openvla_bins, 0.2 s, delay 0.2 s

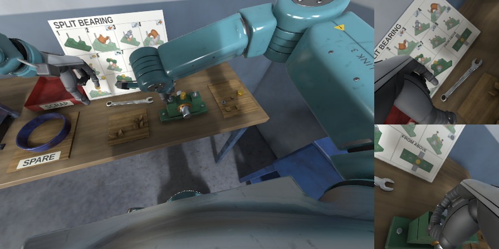R -72 -97 478, -1 53 85, 20 -83 52, 0, tips 20 43 103, 20 52 106, 7 45 63. L -293 -101 381, 0 53 85, -1 85 -53, 40, tips 16 -9 124, 15 -84 126, 6 -43 74. Base. Camera 449, 0 -53 -85

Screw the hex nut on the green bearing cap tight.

128 128 128 128 151 164 0 128 129 127 128 128 128 128 128 128 128 128 128 128 128 128 105 128 128 128 128 128 128 128 128 128 128 128 128
